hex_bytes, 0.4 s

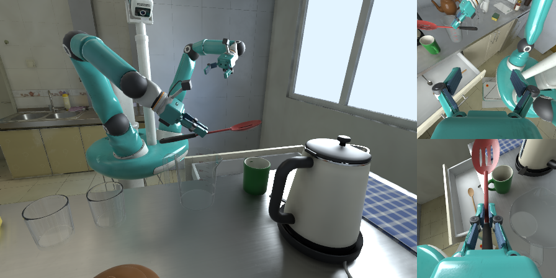R -19 202 603, 80 60 11, -3 21 -98, 8. L 28 55 973, -52 51 -68, -83 -13 54, 96. Camera 525, 0 36 93, 100 -1 0

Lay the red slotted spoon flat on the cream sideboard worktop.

855BC455466C7CC947FFD800800800800800800000
